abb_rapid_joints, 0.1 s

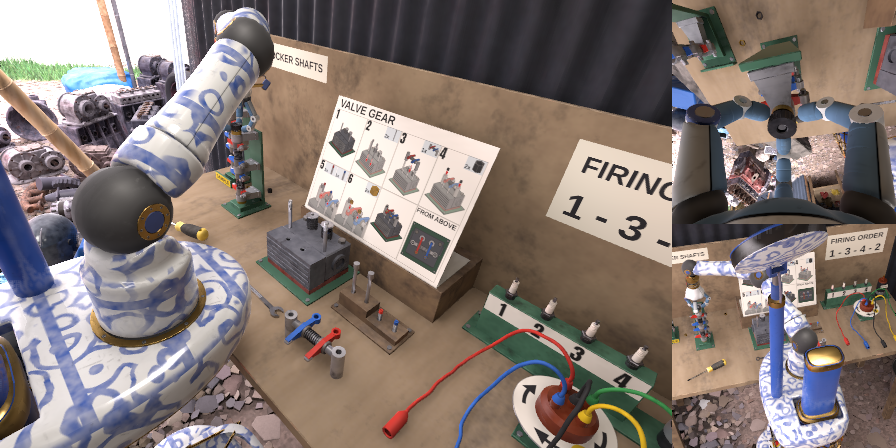R joints -20 59 62 59 -50 85 -161, 471 424 251, 0 0 -100, -65 -76 0, 34, tips 0 -25 132, 22 13 132, -22 12 132. Torso joints 586. Base. Camera -40 -470 609, 61 58 -54, 72 -69 7
MoveAbsJ [-19.5,59.2,62.5,59.2,-49.9,85.3,-160.5], vmax, fine, tool0;
g_MoveTo 34.2;
Set_thumb [0.0,-25.4,132.2];
Set_index [21.5,12.8,132.2];
Set_middle [-21.8,12.2,132.1];
Set_torso [586.3];
Set_base [0.0,0.0,0.0];

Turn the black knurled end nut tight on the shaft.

MoveAbsJ [-19.9,59.4,62.3,58.5,-49.9,85.5,-160.7], vmax, fine, tool0;
g_MoveTo 25.5;
Set_thumb [0.0,-21.0,132.2];
Set_index [17.8,9.9,132.3];
Set_middle [-18.0,10.3,132.1];
Set_base [-0.2,0.2,0.0];
